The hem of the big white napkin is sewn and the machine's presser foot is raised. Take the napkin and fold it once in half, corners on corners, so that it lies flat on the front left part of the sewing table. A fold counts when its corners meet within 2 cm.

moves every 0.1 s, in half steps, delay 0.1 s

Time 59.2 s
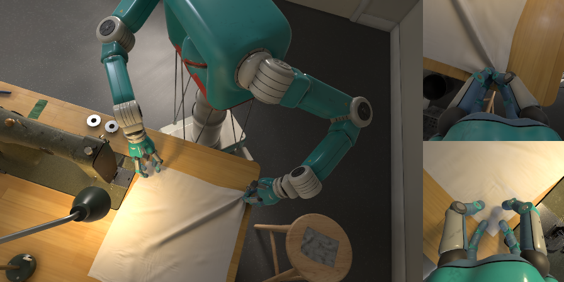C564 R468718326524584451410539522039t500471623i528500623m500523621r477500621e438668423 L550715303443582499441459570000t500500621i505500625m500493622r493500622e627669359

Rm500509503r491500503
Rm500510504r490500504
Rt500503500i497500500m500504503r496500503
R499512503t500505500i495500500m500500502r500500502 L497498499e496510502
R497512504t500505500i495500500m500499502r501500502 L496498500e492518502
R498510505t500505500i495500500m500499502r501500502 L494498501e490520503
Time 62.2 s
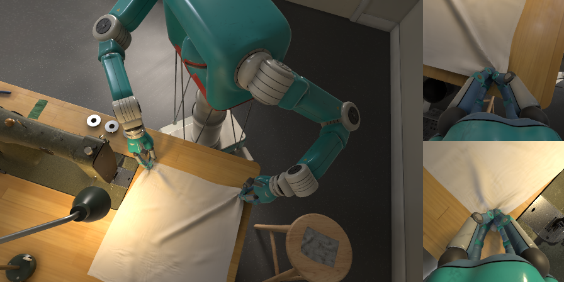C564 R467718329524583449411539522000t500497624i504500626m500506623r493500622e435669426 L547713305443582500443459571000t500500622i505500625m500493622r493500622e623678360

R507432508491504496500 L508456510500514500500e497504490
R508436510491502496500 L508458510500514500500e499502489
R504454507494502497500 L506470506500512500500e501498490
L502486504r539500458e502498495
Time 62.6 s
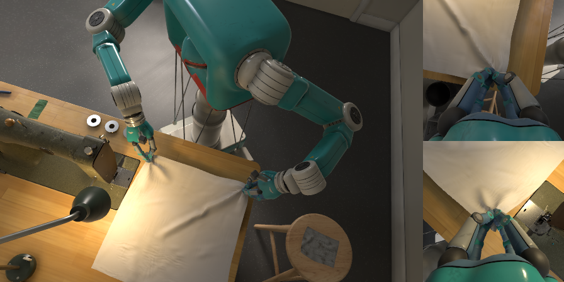C564 R469704331526578443413544521000t500497624i504500626m500506623r493500622e430666429 L549703307443582507451459577000t500500621i505500625m500493622r493500622e623677358

L500496500e502498499
hold
R501498502
hold
R502488504 L502488504501500502500e497506504
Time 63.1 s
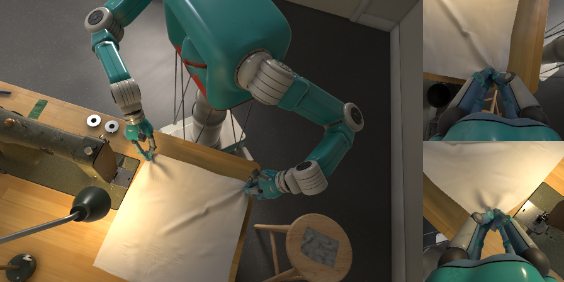C564 R469703331526578443413545522000t500497624i504500626m500506623r493500622e429665429 L549703307443582508452459578000t500500621i505500625m500493622r493500622e623676357

R503458510 L504458511501504506500e492514502
R505426518498498501500 L508428519500510509500e498504496
R506408524e475452504 L511410524501512511500
R508402527e477448504 L510404526502514512500
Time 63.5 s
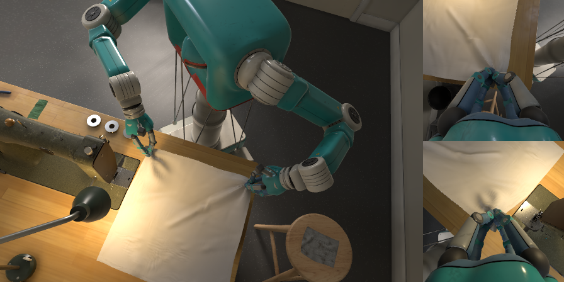C564 R470697333526578442413545522000t500497624i504500626m500506623r493500622e427662430 L549697309441580509455457578000t500500621i505500625m500493622r493500622e623677357

R508400527500498500500e481448503 L510402526503514514500
R509400529e484450504 L511402528503514514500e508472482
R509400534499498498500e483450507 L511402533503514510500e503486471
R511404537496500497500 L513404536504516507500
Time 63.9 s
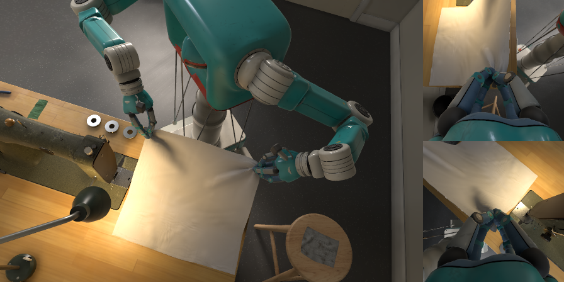C564 R471674339526577442413545520000t500497624i504500626m500506623r493500622e422650431 L551674315434574517468452582000t500500621i505500625m500493622r493500622e626670354

R511406542495500498500m500459455 L513406541503516505500
R513406545495500498500 L514406542503516505500
R513408545496500497500 L515408544502516504500e502468462
R511408542496500497500 L515408540502516504500e495472450
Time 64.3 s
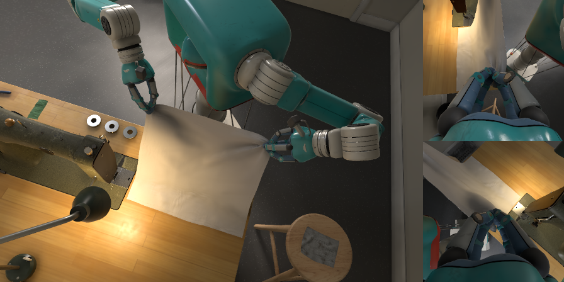C564 R474653348528575440413547518000t500497624i504500626m500506623r493500622e419641433 L554653323434570526479450584000t500500621i505500625m500493622r493500622e628662348

R510406535 L512406534503516505500e491466441
R508404527497500499500 L509406529503516505500e490454440
R507412517497500499500 L507414517503512505500e487462439
R504422511497498499500 L505424509502510504500e485464444
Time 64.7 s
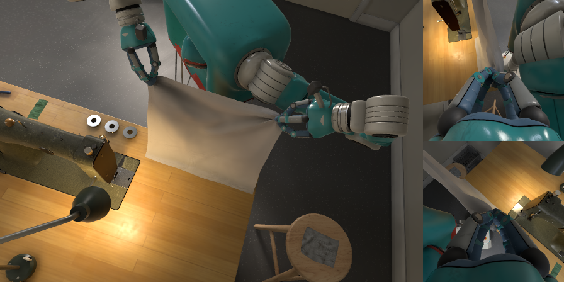C564 R476636355529574439414548518000t500497624i504500626m500506623r493500622e418629435 L556636330435568533489448585000t500500621i505500625m500493622r493500622e627655336

R501438506 L503438505502508504500e481470449
R501454506497500499500 L501454506e482478459
R502476504 L502476504501502502500e490494478
Le495502491
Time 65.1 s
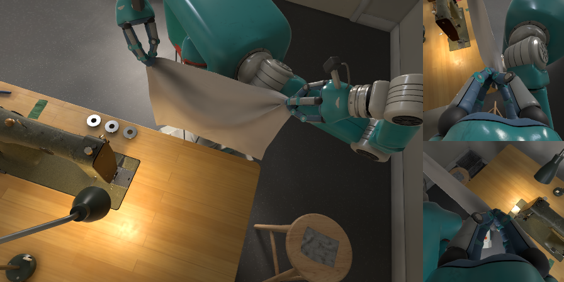C564 R477620357529572437414549516000t500497624i504500626m500506623r493500622e420621435 L557620333435566538496447585000t500500621i505500625m500493622r493500622e623648325

hold
hold
hold
hold
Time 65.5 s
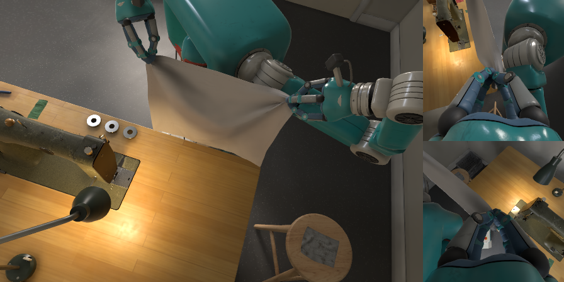C564 R477619357529572437414549516000t500497624i504500626m500506623r493500622e420620435 L557619333435566539497447585000t500500621i505500625m500493622r493500622e622648324

hold
hold
hold
hold
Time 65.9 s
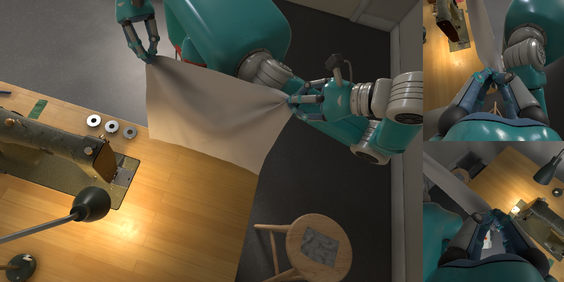C564 R477619357529572437414549516000t500497624i504500626m500506623r493500622e420621435 L557619333435566539497447585000t500500621i505500625m500493622r493500622e622648324

hold
hold
hold
hold
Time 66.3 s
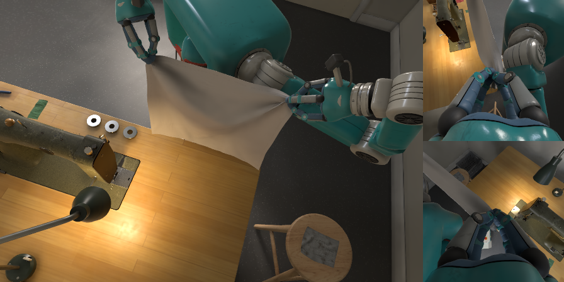C564 R477619357529572437414549516000t500497624i504500626m500506623r493500622e420621435 L557619333435566539497447585000t500500621i505500625m500493622r493500622e622648324

hold
hold
hold
hold
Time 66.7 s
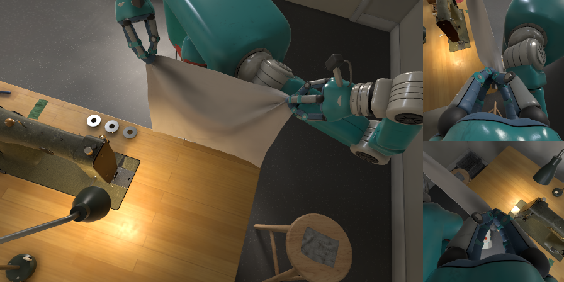C564 R477619357529572437414549516000t500497624i504500626m500506623r493500622e420621435 L557619333435566539497447585000t500500621i505500625m500493622r493500622e622648324

hold
hold
hold
hold
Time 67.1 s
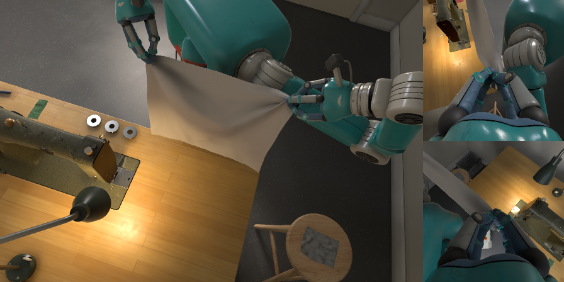C564 R477619357529572437414549516000t500497624i504500626m500506623r493500622e420621435 L557619333435566539497447585000t500500621i505500625m500493622r493500622e622648324

hold
hold
hold
hold
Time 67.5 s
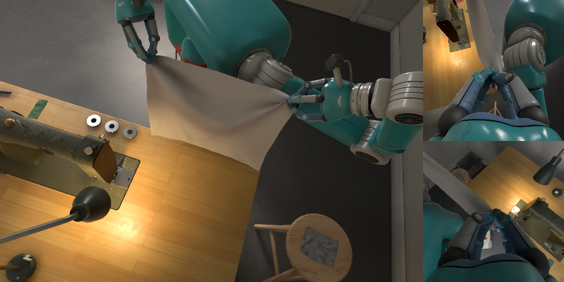C564 R477619357529572437414549516000t500497624i504500626m500506623r493500622e420621435 L557619333435566539497447585000t500500621i505500625m500493622r493500622e622648324

hold
hold
hold
hold
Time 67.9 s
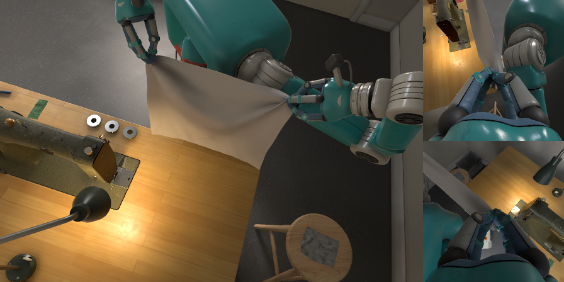C564 R477619357529572437414549516000t500497624i504500626m500506623r493500622e420621435 L557619333435566539497447585000t500500621i505500625m500493622r493500622e622648324

hold
hold
hold
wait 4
R502498499e498486508
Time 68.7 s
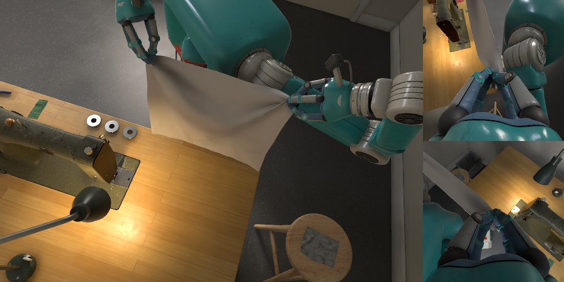C564 R477619357529572437414549516000t500497624i504500626m500506623r493500622e420621435 L557619333435566539497447585000t500500621i505500625m500493622r493500622e622648324

Re494472519
R500498500e494470522 L500498500
R497506490e497486511 L497506490
R495516478e503500496 L494516476
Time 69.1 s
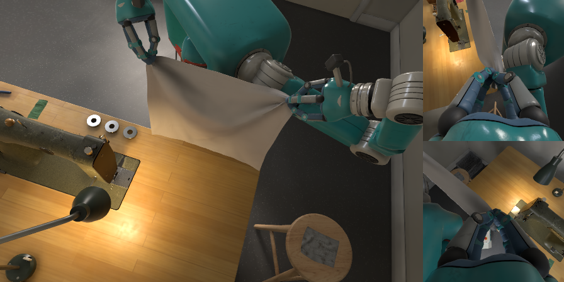C564 R477619357529572437414549516000t500497624i504500626m500506623r493500622e419616438 L557619333435566539497447585000t500500621i505500625m500493622r493500622e622648324

R491528462 L488528461
R487536450t500532469 L485534451
R484544441502500499500 L483544443499496498500
R482552437 L482552437498492496500e496526500
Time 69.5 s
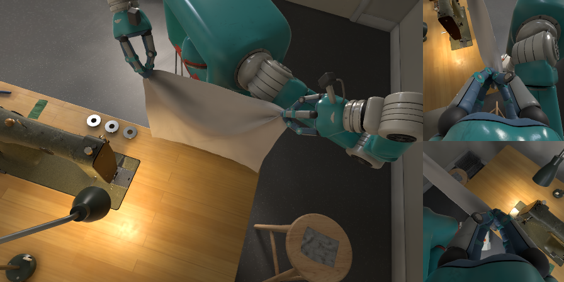C564 R474625350529572437414549516000t500497623i504500626m500506623r493500622e420618435 L554625325435566539497447585000t500500621i505500625m500493622r493500622e621652323

R481558435 L480556434498490496500e497524504
R481560435496502500500 L478558435497488495500
R482564437489504497500 L479562436496486493500
R483566439485506494500 L480566438496484493500
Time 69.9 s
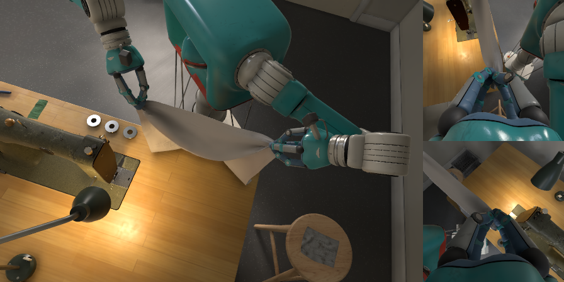C564 R471636337529572437415549517000t500498623i505500626m500506623r493500622e423626429 L551636313435568535491447585000t500500621i505500625m500493622r493500622e619657322

R483568439485506493500 L480566438496484493500
R483566439485504493500 L481564435496486493500e495516498
R483568439487504493500 L480564434496486493500e493510495
R483568439488504495500 L479562432496486493500e490510490
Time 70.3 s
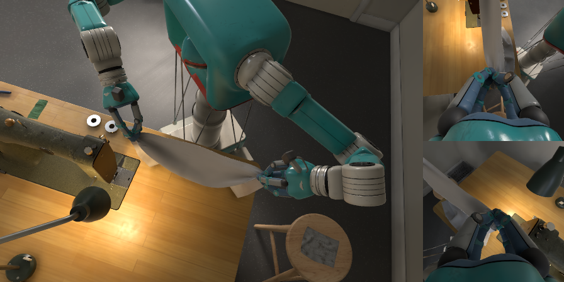C564 R466652322530563428418555514000t500498623i505500626m500506623r493500622e426639425 L546653297436572526478451584000t500500621i505500625m500493622r493500622e618662322

R484568441491504496500 L478560430496486493500e487508484
R483570443492502498500 L480562434496488493500e487508484
R489574463495502498500 L484568450497486495500e491516496
R499580485 L490576469497486495500e500524513
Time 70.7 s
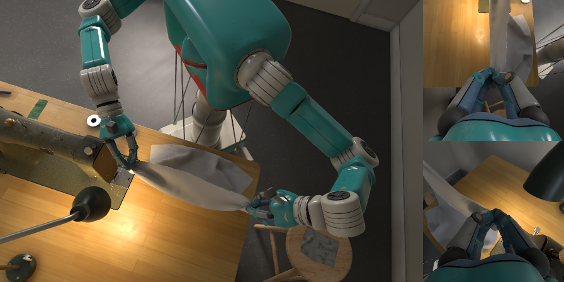C564 R463666311530557424419558512000t500498623i505500626m500506623r493500622e433649420 L542665284438576519469454583000t500500621i505500625m500493622r493500622e615663318

R506582511500502500500 L500580500499484494500
R509582529504502503500 L508584527499486494500
R512572548512500505500t500531471 L515578549499488494500
R518564558520496507500e478516526 L519570560499492494500
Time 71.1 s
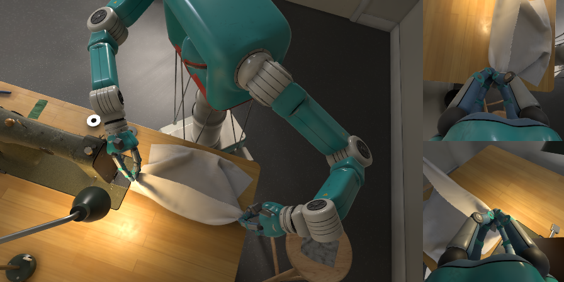C564 R463686310529557423419558512000t500498623i505500626m500506623r493500622e434659422 L541685281440579511457457579000t500500621i505500625m500493622r493500622e616670325

R521556564524494510500 L520564566
R519552565524496510500 L520558566498498496500
R518542558521496509500 L520546562
R516530550518496508500 L517534552501498497500
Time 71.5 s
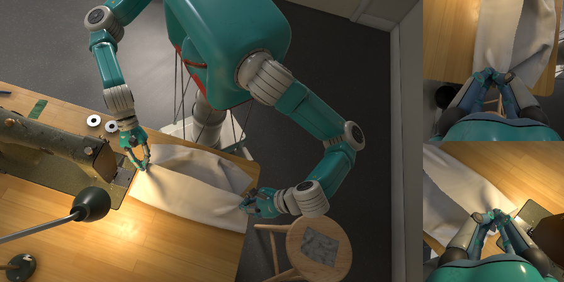C564 R466700323527570434416550519000t500498623i505500626m500506623r493500622e430662427 L545700294442581508453459578000t500500621i505500625m500493622r493500622e620677342

R510516531512498505500 L510518531
L504506511
R500500500
hold
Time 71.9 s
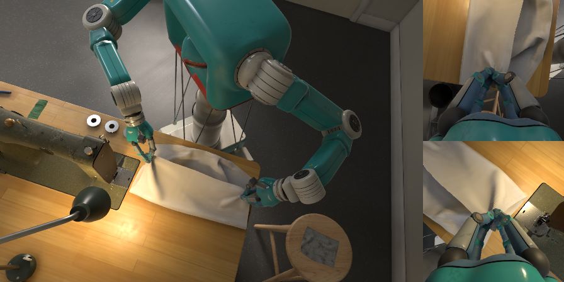C564 R469704330526577441414545521000t500498623i505500626m500506623r493500622e428663429 L547704302443582507452459578000t500500621i505500625m500493622r493500622e622678352

hold
hold
R502496499
R503496501
hold
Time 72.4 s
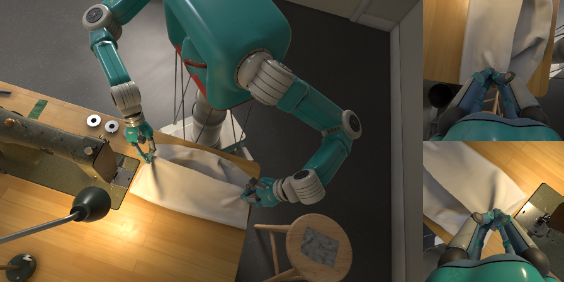C564 R469705330526577441414546521000t500498623i505500626m500506623r493500622e428663429 L547705302443582508452459577000t500500621i505500625m500493622r493500622e622678351

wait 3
R502500499
Re504490498 Le498496505
Re504484500 L500500500e497490506
Re508484502 Le496486509
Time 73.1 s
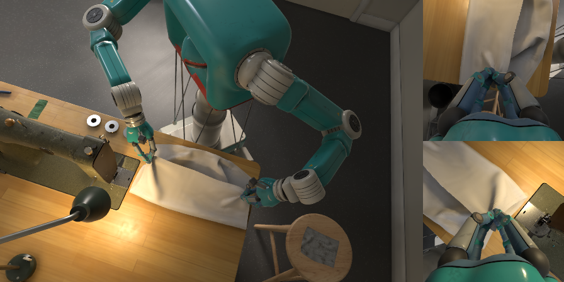C564 R469705330526577441414545521000t500498623i505500626m500506623r493500622e429662429 L547704302443582508452459577000t500500621i505500625m500493622r493500622e621678352

Re511488503 Le494486510
Re513484502 Le494482510
Re513480502 Le492480511
Re514478501 L502498499e492478511
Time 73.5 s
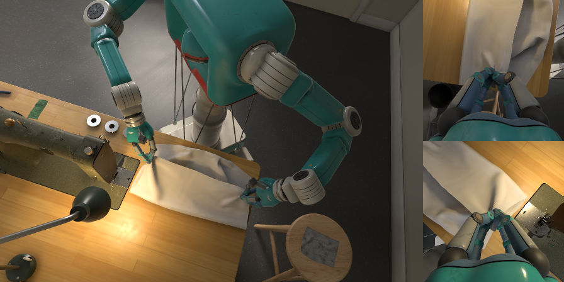C564 R469705330526577441413545521000t500498623i505500626m500506623r493500622e431658429 L547705302443582508452459577000t500500621i505500625m500493622r493500622e620674353

Re517478502 Le492476511
Re517480502 Le492476511
Re516480500 Le491476512
R500500500502500499500e516480500 L500498500e491478509
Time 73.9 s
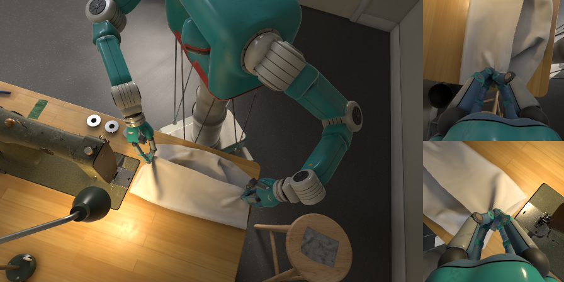C564 R469705330526577441413545521000t500498623i505500626m500506623r493500622e434653430 L547705302443582508452459578000t500500621i505500625m500493622r493500622e619669356

Re515480499 Le493478508
R503498501500500500500e513482500 Le493480508
R501496502e512484500 L500496500e492482507
Re510488501 Le496486505
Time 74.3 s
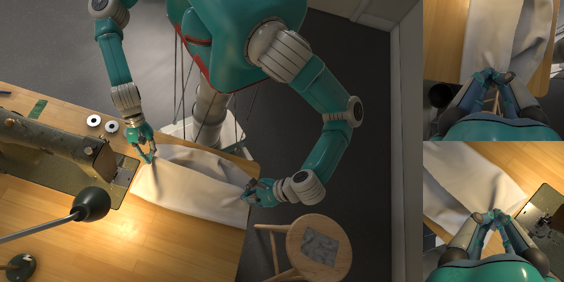C564 R469705330526577441413545521000t500498623i505500626m500506623r493500622e437649430 L547705302443582508452459578000t500500621i505500625m500493622r493500622e617664357

R500496500
Re504496500 Le499494503
L500496500
hold
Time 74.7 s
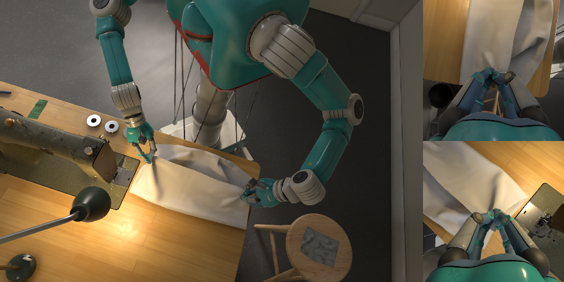C564 R469705330526577441413545521000t500498623i505500626m500506623r493500622e438647430 L547705302443582508452459578000t500500621i505500625m500493622r493500622e616662358

hold
hold
R502512517504488503500 L504512523499502498500
R505528534507476505500 L507528546499504498500
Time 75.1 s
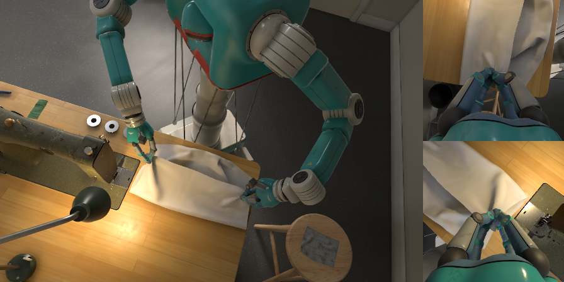C564 R469705331526577442413545521000t500498623i505500626m500506623r493500622e438647430 L547705302444582508452460578000t500500621i505500625m500493622r493500622e616662358

R504538545510470506500 L508536560499504498500
R506538545511468508500 L508538560498506496500
R506540540510474506500 L507540555
R507540537506482503500 L507542551499504498500
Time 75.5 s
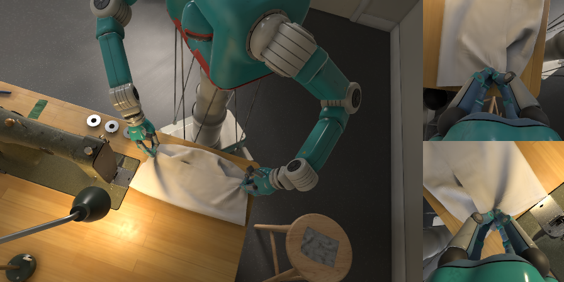C564 R470714340533583454408539504000t500498623i505500626m500506623r493500622e438649432 L549713315446583509454461580000t500500621i505500625m500493622r493500622e616662368

R506536528504490503500 L507538537
R505526518 L505530522
R504514507 L506518511
R501510506i452500446
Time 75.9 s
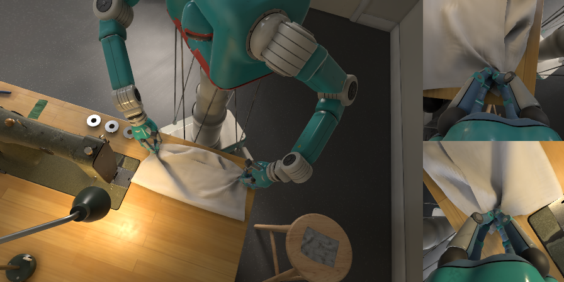C564 R471720345535584458408538499000t500498623i505500626m500506622r493500622e438652434 L550720321445583509455462581000t500500621i505500625m500493622r493500622e615661376

hold
hold
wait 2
R500510509503506501500 L505510509504492498500
R501510515503512501500 L509510516504484498500e489502538
